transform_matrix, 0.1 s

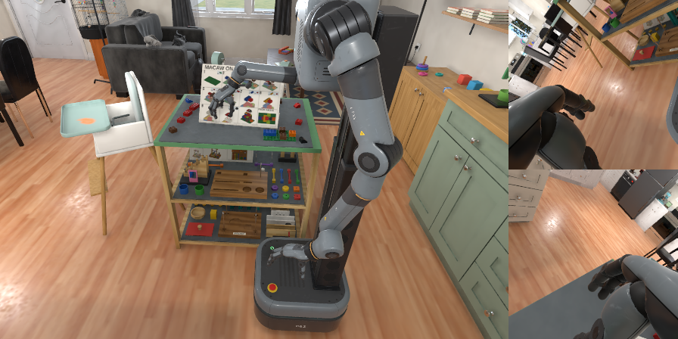R 413 -342 927, 0 -1 -100, 92 40 0, 59, tips 17 9 123, 27 85 124, 6 85 125, -13 41 67. L 112 261 615, 20 14 -97, -85 52 -9, 96, tips 17 13 122, 29 -106 123, 6 -107 125, -18 -107 121. Base. Camera 227 913 1520, 2 -81 -59, -100 -4 2
right matrix: -0.401 0.916 0.002 0.413 0.916 0.401 -0.009 -0.342 -0.009 -0.002 -1.000 0.927; gripper: 0.059; thumb: 0.017 0.009 0.123; index: 0.027 0.085 0.124; middle: 0.006 0.085 0.125; ring: -0.013 0.041 0.067
left matrix: -0.493 -0.847 0.196 0.112 -0.841 0.522 0.143 0.261 -0.223 -0.095 -0.970 0.615; gripper: 0.096; thumb: 0.017 0.013 0.122; index: 0.029 -0.106 0.123; middle: 0.006 -0.107 0.125; ring: -0.018 -0.107 0.121
base: 0.000 0.000 0.000

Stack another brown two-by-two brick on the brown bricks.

right matrix: -0.402 0.916 0.001 0.412 0.916 0.402 -0.009 -0.342 -0.009 -0.003 -1.000 0.927
left matrix: -0.493 -0.848 0.195 0.112 -0.841 0.522 0.143 0.261 -0.223 -0.094 -0.970 0.615
base: 0.038 0.000 0.009
